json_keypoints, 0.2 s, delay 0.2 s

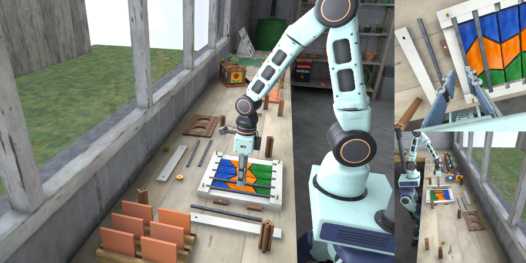R 324 -66 99, 0 0 -100, -1 -100 0, 26. Base. Camera 246 835 708, 23 -87 -43, -96 -26 1
{"arm": {"points": [323.7, -65.4, 218.8, 324.4, -43.1, 98.7, 323.8, -88.8, 98.9]}, "base": [0.0, 0.0, 0.000]}

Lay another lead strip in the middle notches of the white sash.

{"arm": {"points": [336.7, 12.3, 187.6, 337.6, 35.3, 67.6, 336.1, -10.3, 67.5]}, "base": [0.0, -0.1, 0.000]}
